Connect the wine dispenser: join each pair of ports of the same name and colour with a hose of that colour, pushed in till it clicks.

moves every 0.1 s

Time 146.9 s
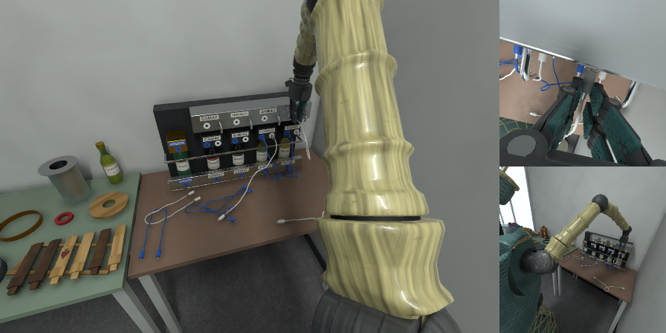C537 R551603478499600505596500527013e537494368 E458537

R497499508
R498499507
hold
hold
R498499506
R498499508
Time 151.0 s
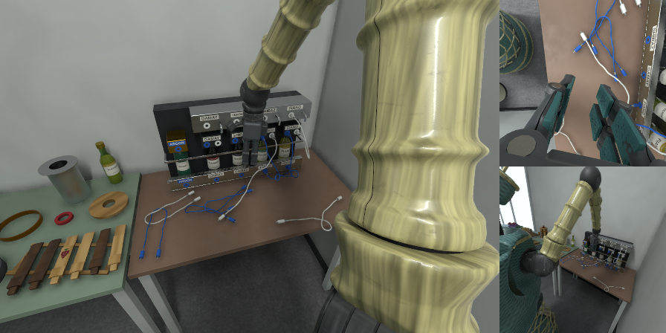C537 R498612411493600500500500600034e541466336 E458537

R467538485500474501500
R469541489499474501500
R469544492499473501500
R470546495500474501500
R472548497500475501500
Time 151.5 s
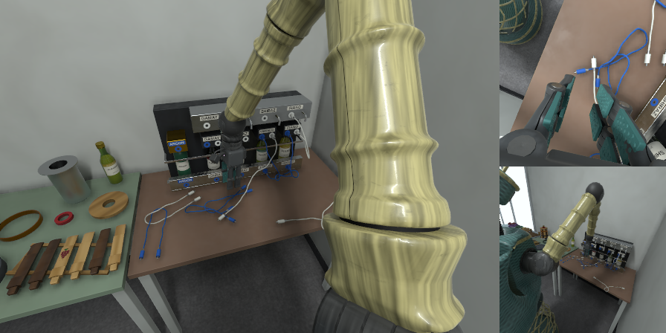C537 R481635406493600496452500587034e535479354 E458537

R474549499500476501500
R475550500500480501500
R478550501500485501500
R481547502500489500500
R486541502500494500500
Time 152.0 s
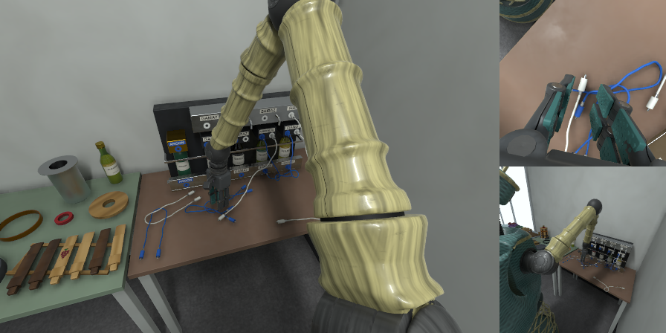C537 R469662406495600493427501568034e522500371 E458537

R490531502501497501500
R494521502501499501500
R497512501
R498505500
R499501500
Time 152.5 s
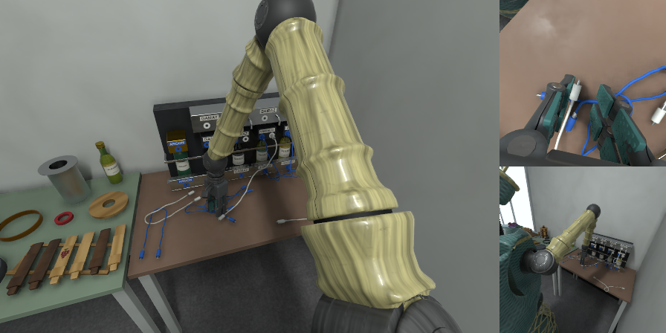C537 R466670407494600494426500567034e517508376 E458537

hold
hold
R499503495500501500492
R498509490
R498517489
R499523492501501499500
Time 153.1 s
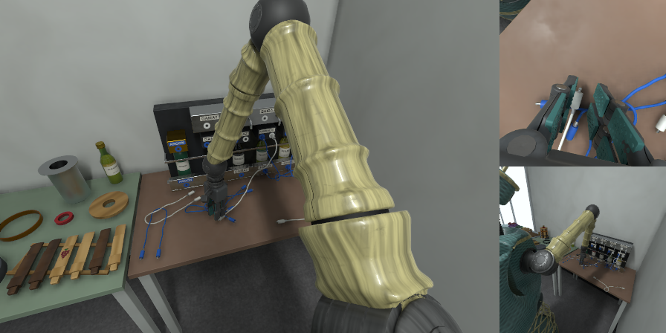C537 R466674404494600494427500568026e513510377 E458537

R500521496
R500516498
R500509499
R500505499
R499502500
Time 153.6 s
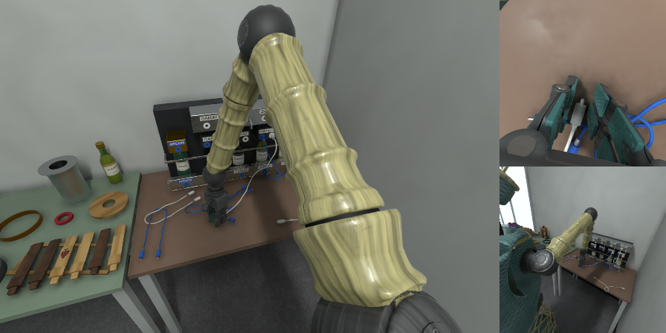C537 R466682403495600494427500569026e508515378 E458537

hold
hold
R500499500500500500474
hold
hold
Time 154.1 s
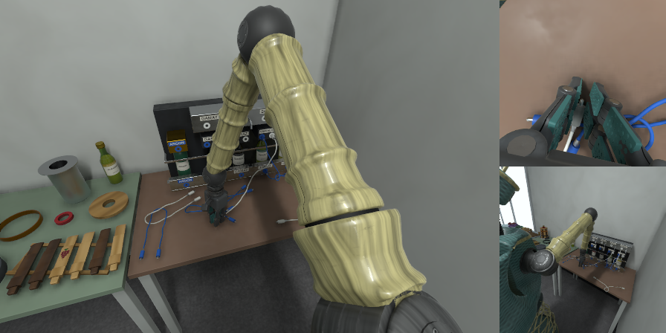C537 R466682403495600494427500569014e508515378 E458537

hold
R500498499
R501491499
R505483499
R516477497500499501500
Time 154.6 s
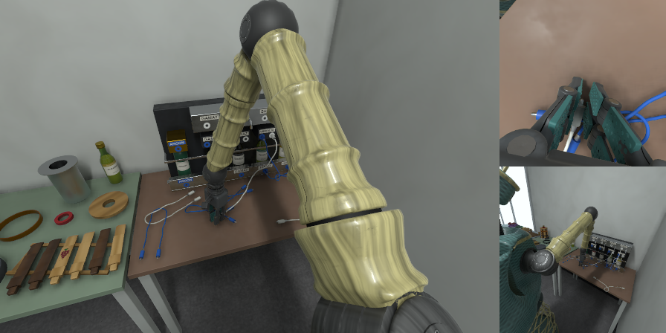C537 R467679403495600495427500569013e510512377 E458537

R528477496499498501500
R537483495497496502500
R543490495495494503500
R544495494495494503500e562502505
R545498494495494503500e559505502
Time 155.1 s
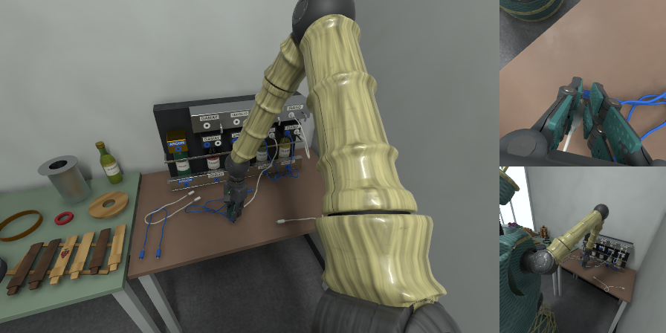C537 R486671400491599489422500562013e538507377 E458537

R544501493495493503500e559509501
R544504494495494503500
R540510495496495502500
R534516495497496501500
R521519497
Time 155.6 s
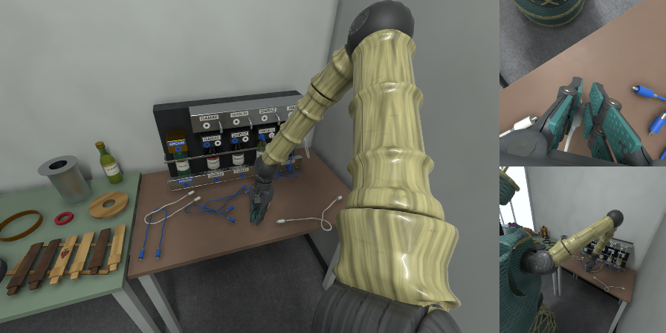C537 R509675397487597480416500554013e566514377 E458537

R509518498
R502513499500500500500
R500508500
hold
hold
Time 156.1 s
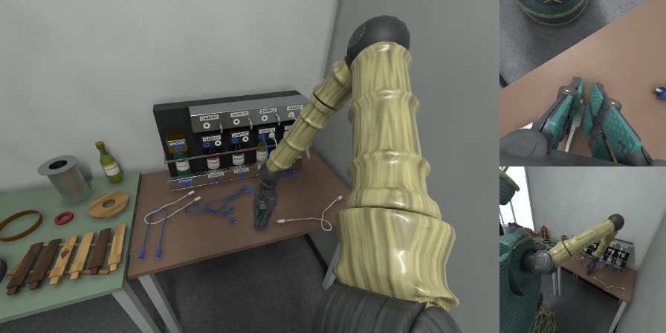C537 R511682397487597479416500554013e567519380 E458537

hold
R499499499
hold
hold
R500499500500500500510
hold
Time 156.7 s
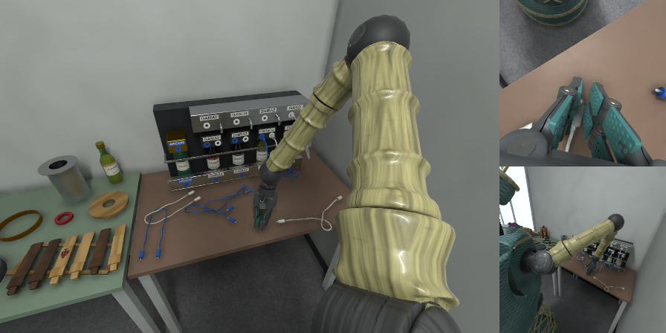C537 R511681397487597479416500554014e567519380 E458537

hold
hold
R500495498
R502485496
R499473501
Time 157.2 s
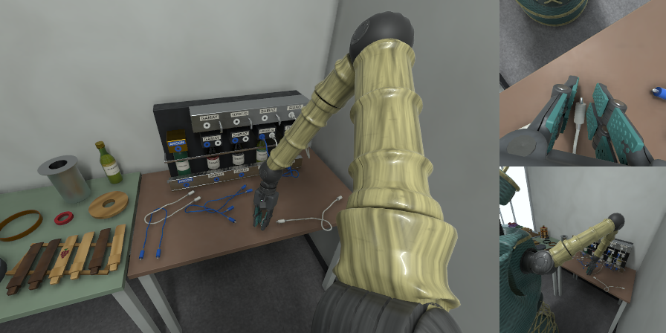C537 R512679396487597479416500554023e568516378 E458537

R493463509
R489461518500506499511
R489466524500516499500
R492474524501526499500
R497483518501533499500
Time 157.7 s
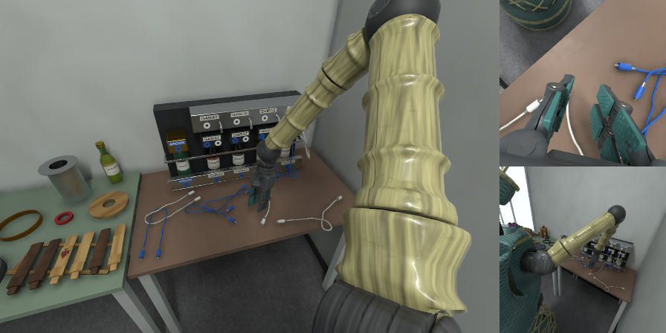C537 R508661406483597483430500571034e569505371 E458537

R499490512501537499500
R499493508501538499500
R498494507501538498500
R497495507501538498500
R496495507501537498500
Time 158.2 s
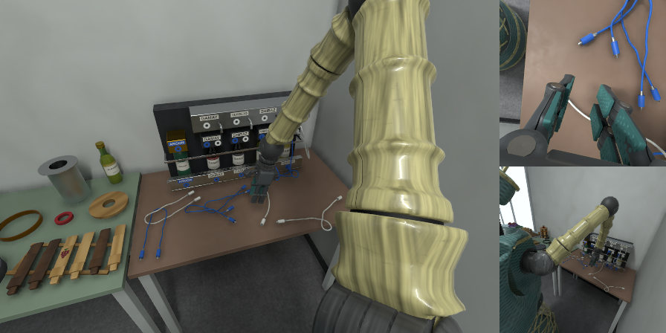C537 R507657411479598499494500600034e555495367 E458537

R495495507500537498500
R493496508500538498500
R492498508500538498500
R491498508500537499500
R491498509499537499500
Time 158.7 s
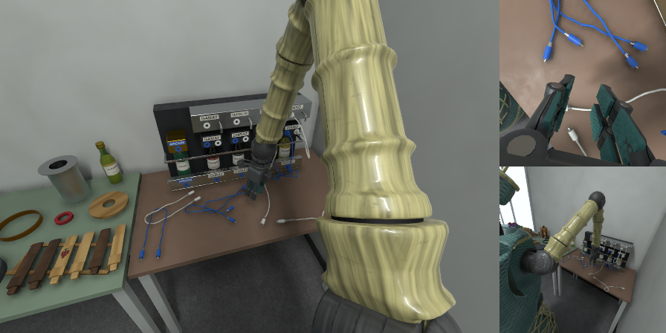C537 R503655416486598511561500579034e531489363 E458537

R491500511499538499500
R490502512499538499500
R491502513499537499500e441508492
R492503514499537499500e441512492
R492504515499538500500e444517492
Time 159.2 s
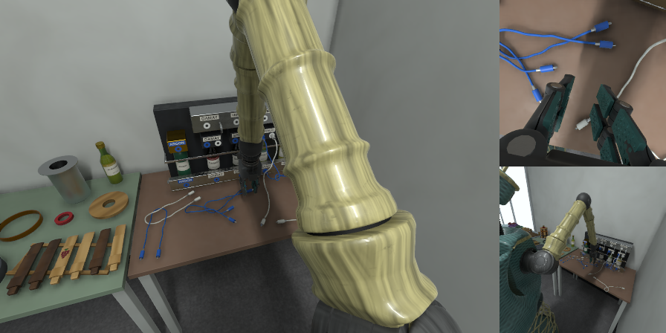C537 R499656423497599514598500518034e500493360 E458537

R493506517499538500500e445522493
R494507518499537500500
R494507518499537500500
R496508518499538501500
R498509519499538501500
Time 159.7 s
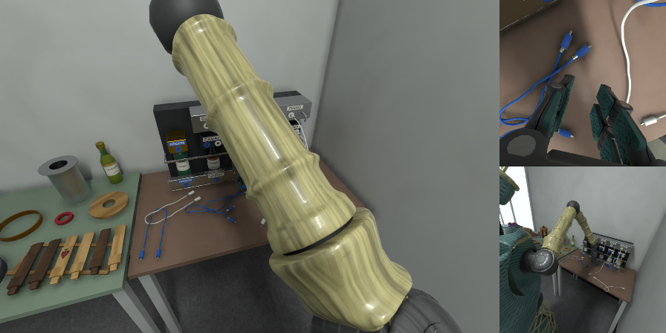C537 R496660433506599509586500448034e473508357 E458537

R501512521499536501500
R504515523499534501500
R507516522500527501500
R509515519501517501500
R509512514501509500500
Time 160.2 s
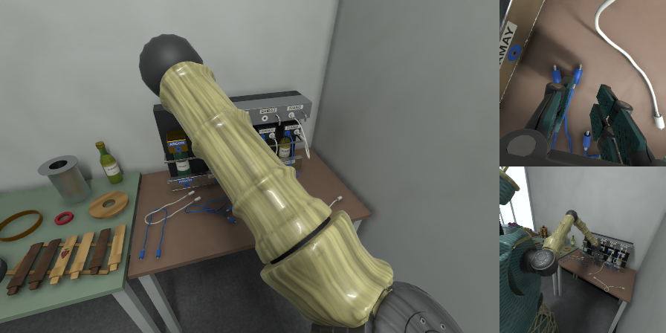C537 R498668445508600504546500411034e464526362 E458537

R505507508
R502504503
hold
hold
hold
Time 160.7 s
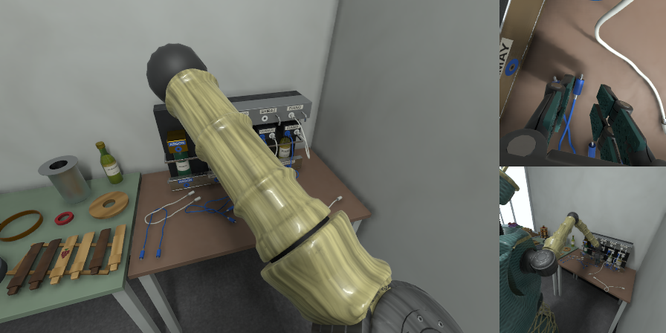C537 R500671447508600504543500410034e464529364 E458537

hold
R498505500500500501493e499506502
R497511501e500509504
R497518501499499501500e503513508
R498522501
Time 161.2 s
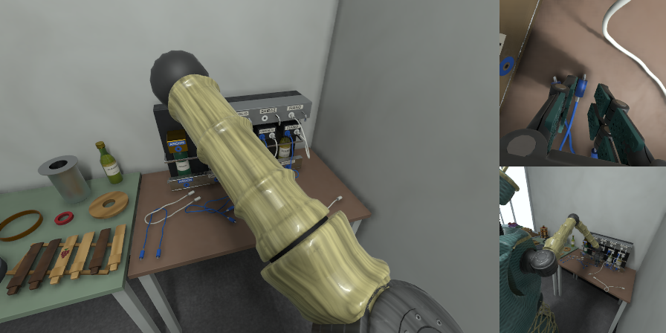C537 R499676448506600503544500410027e465532366 E458537

R500521500499499501500
R500515500
R500509499
R499504499
R496501498
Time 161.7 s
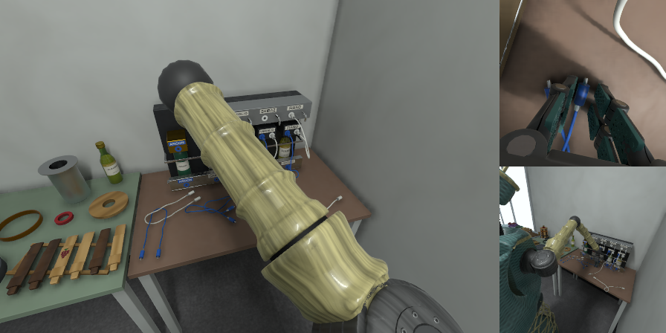C537 R499683448506600502545499410027e466537369 E458537

R493500497
R491500495
R490500495
R492500496
R495500497
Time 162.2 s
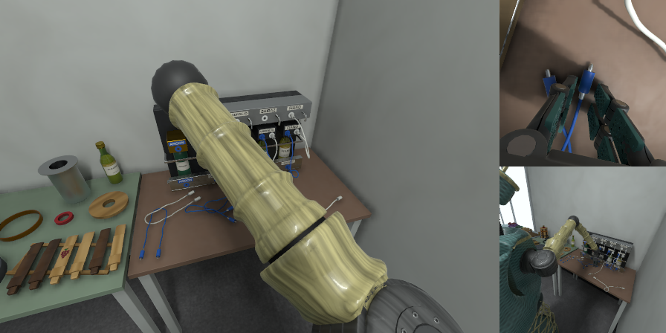C537 R494683446506600503545500410027e464537367 E458537

hold
hold
hold
R500501500500500500472
hold
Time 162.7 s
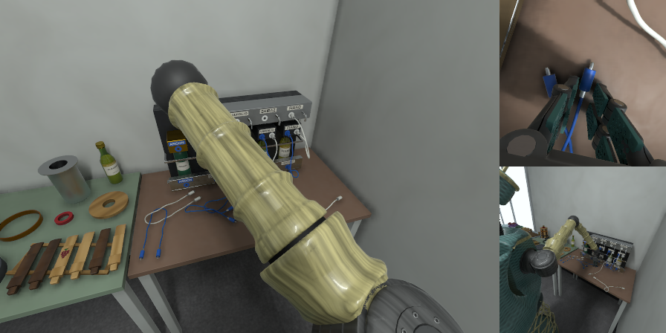C537 R494683446505600503544500410015e464537367 E458537

R500500499
R500500499500500500500
R500494499
R500484499
R497471498500499500500
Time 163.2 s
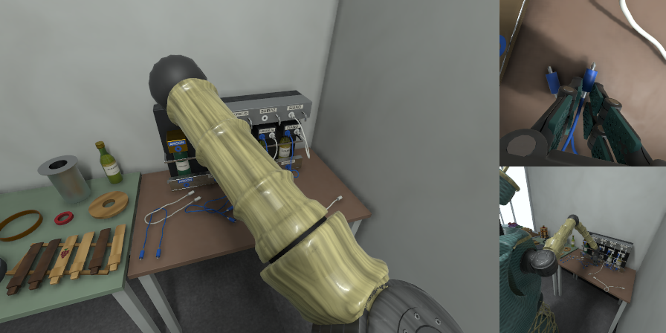C537 R494678445505600503545500410014e464534366 E458537

R493460494500497500500e494473483
R487454488499494501500e493466477
R481454481499490501500e494462473
R477456476498485501500e497460471
R476458474497480502500e501460472
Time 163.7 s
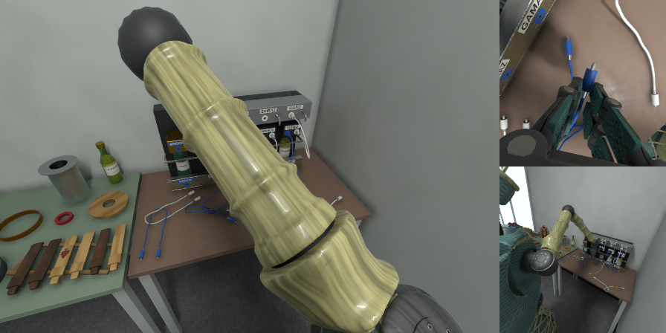C537 R485655436503600502561500421014e461515353 E458537

R476458474497478503500
R477457475497477503500
R477456476496476502500
R478456477496476501500
R478456477496476501500e508470472
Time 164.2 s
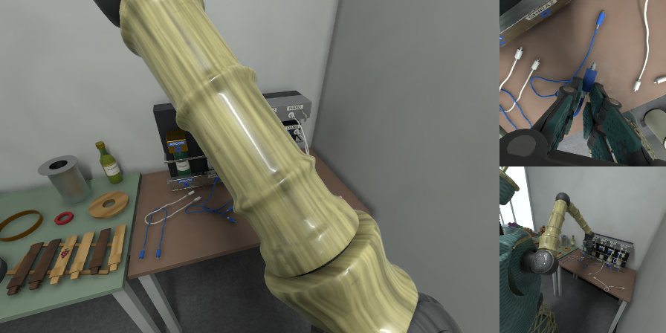C537 R473631423499600497589500455014e465494338 E458537

R480455478496476502500e509472473
R480454480495476501500e510473474
R481453481495476501500e512475475
R482453483495476500500e512477476
R483452484496476500500e513478478
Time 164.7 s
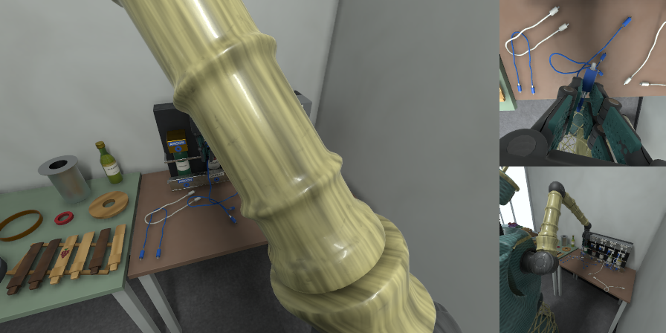C537 R463606413500599490600500498014e471479323 E458537

R484451486496476500500e513480479
R485450487496477500500
R485450489496479499500
R485449490496481499500
R486451490497486499500
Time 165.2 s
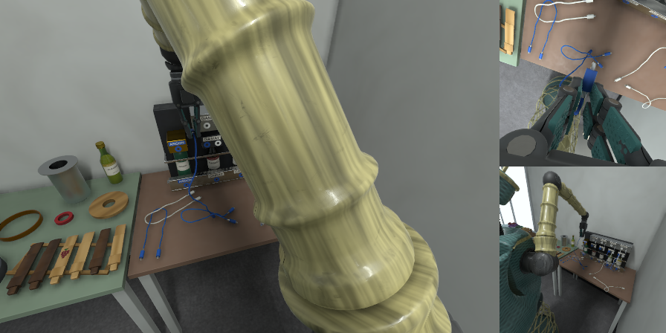C537 R454578406506599485593500537014e478469311 E458537

R487454491498491499500e505490483
R489460493499495500500e502493485
R491470494499498500500e502495489
R494479496
R497488498
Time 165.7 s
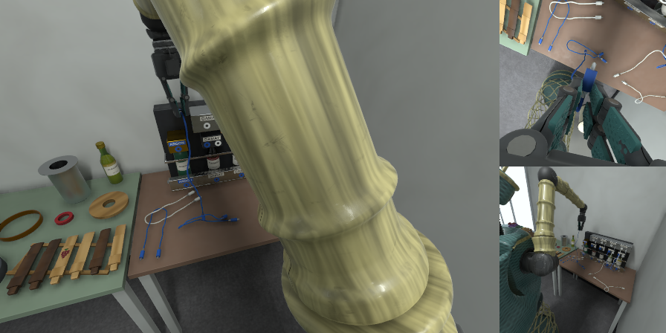C537 R450561403508598484590500543014e480465304 E458537

R498494499
hold
hold
hold
R500500500
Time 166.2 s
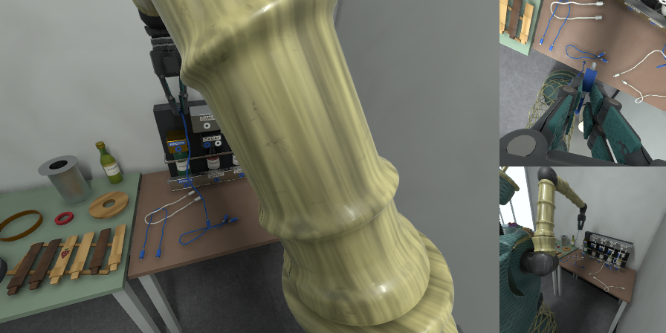C537 R450560403507598484590500543014e480465304 E458537

hold
hold
hold
hold
hold
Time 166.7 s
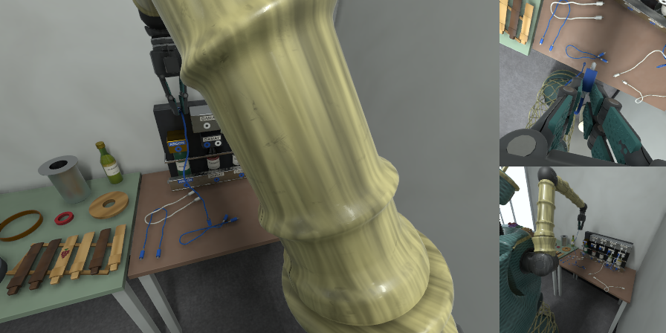C537 R450560403507598484590500543014e480465304 E458537

hold
hold
hold
hold
hold
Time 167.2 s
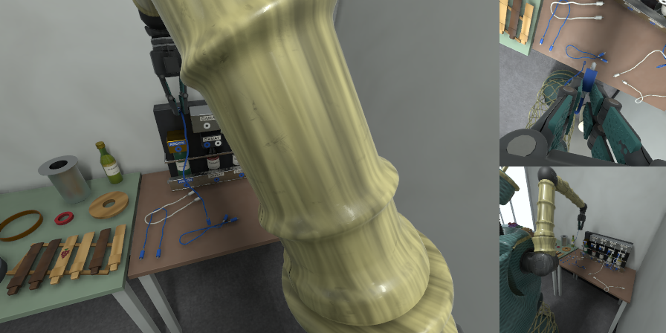C537 R450560403507598484590500543014e480465304 E458537

hold
hold
hold
hold
hold
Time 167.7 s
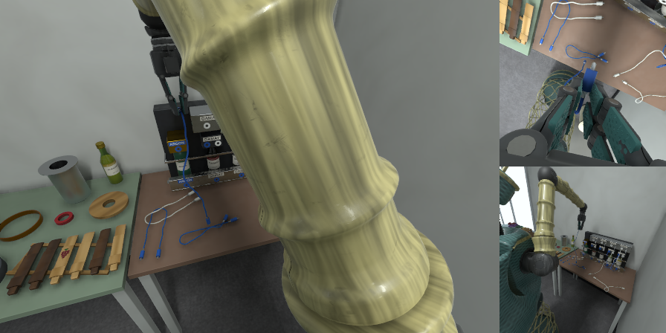C537 R450560403507598484590500543014e480465304 E458537

hold
hold
hold
hold
hold
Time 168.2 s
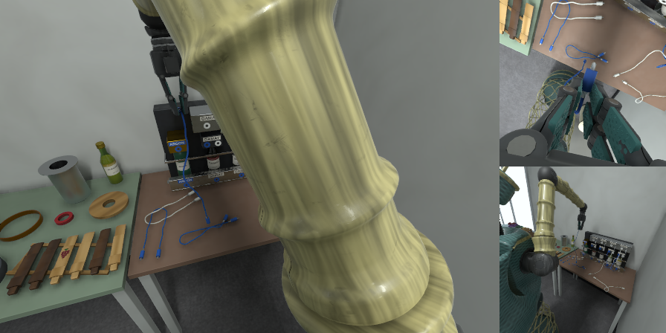C537 R450560403507598484590500543014e480465304 E458537

hold
hold
hold
hold
hold
R490500504
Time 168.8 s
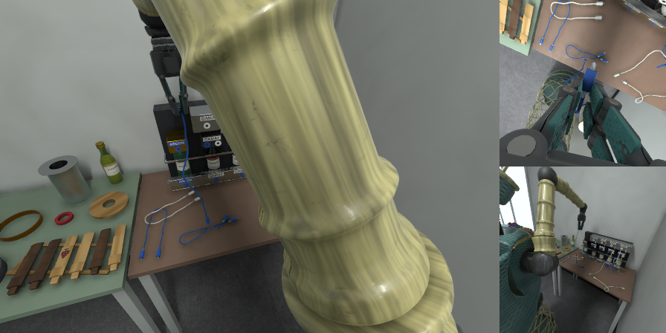C537 R450560403507598484590500543014e480465304 E458537

R479501508
R466504514
R457506517
R453510519501500500500
R453516520502501501500e474527521
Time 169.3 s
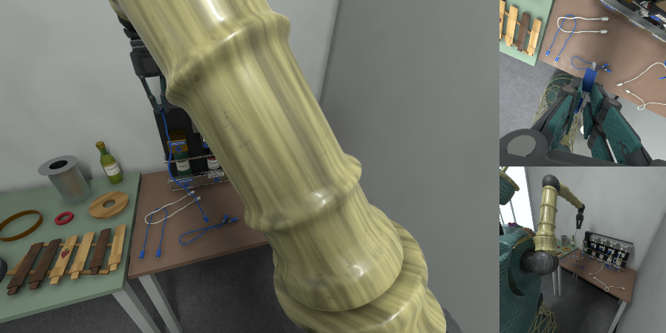C537 R431563411508598484590499543014e471474313 E458537

R460527518503501501500
R471538515503501501500
R492546510503502501500
R511550506503502501500
R524548505504502501500
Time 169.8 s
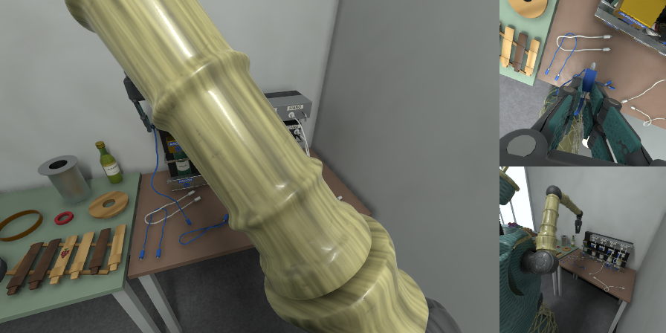C537 R421584418507599488592498540014e462485321 E458537

R530545506504502500500e499504506
R534543508503502500500e500505508
R536541509503502500500
R538539510503502500500
R539537509504502500500
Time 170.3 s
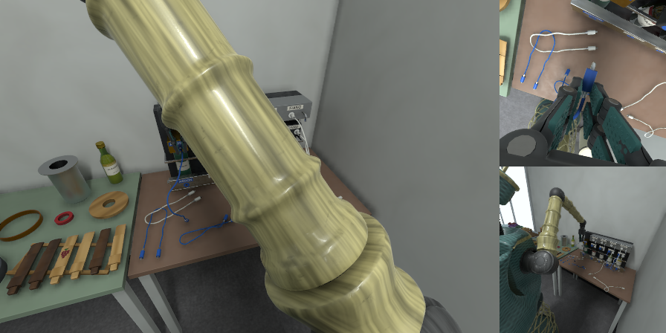C537 R439608423506600494593497536014e464488328 E458537

R540536509504502500500
R540536509503502499500
R540536509503502499500
R539536510503502500500
R539536509503502500500e510511522
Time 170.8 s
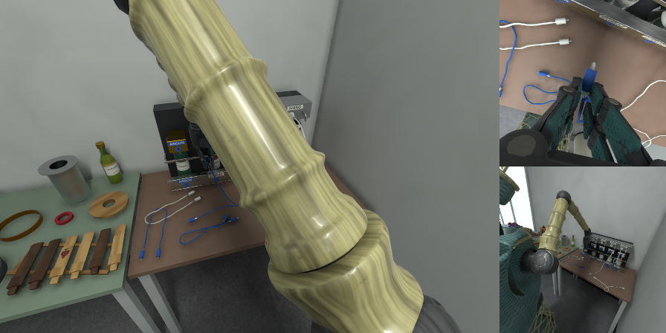C537 R461628428506600499595495532014e470491339 E458537

R539537508504502500500
R538538507504501499500
R538538506503501499500
R538539506503502500500
R537540505503502500500
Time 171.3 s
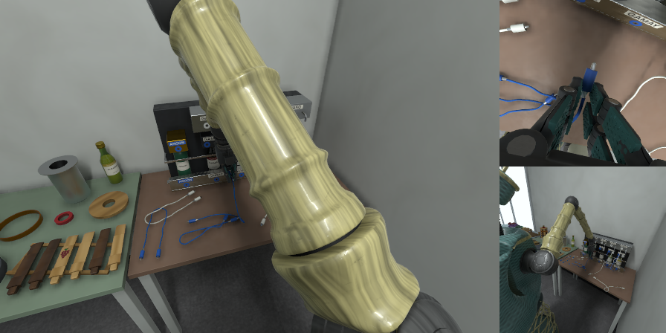C537 R482650432506600505595493529014e478499353 E458537

R535541503
R531542505502501500500
R522540518502501500500
R514536531
R504526539e499536522
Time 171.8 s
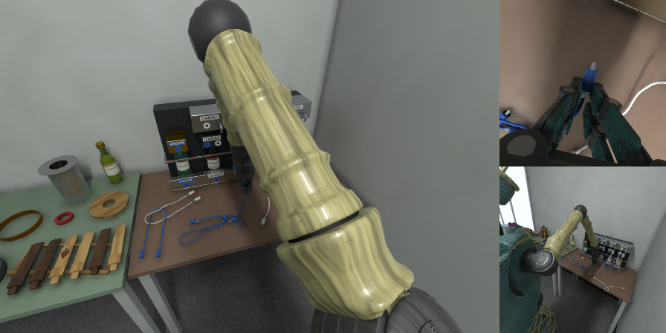C537 R496672440507600507596492527014e486514370 E458537

R496516541501500500500e496532516
R492507534
R493503525
R495500516
R497500509
